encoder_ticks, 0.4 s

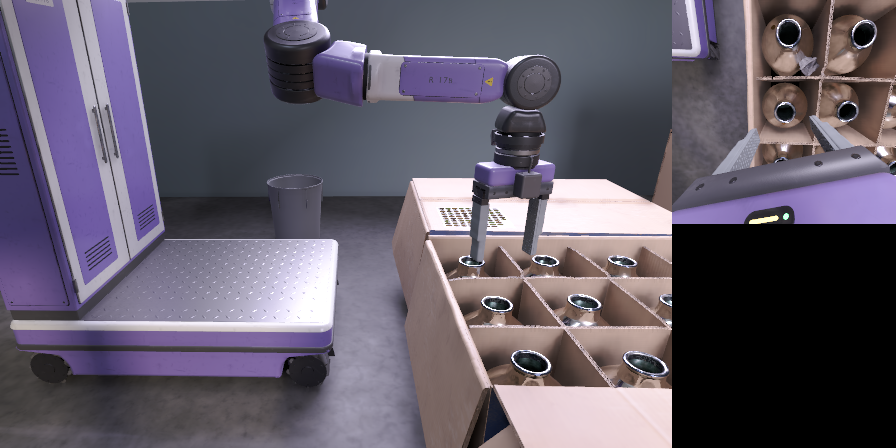R joints -89 -64 90 85 63 -87 70, 674 -410 449, 0 -1 -100, 97 26 0, 86. Torso joints 93. Camera 423 -1054 739, -4 93 -36, 100 3 -1
1038,1324,3067,3019,2768,1054,2839,86,93

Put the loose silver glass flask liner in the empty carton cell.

1041,1299,3088,3046,2793,1020,2852,86,93
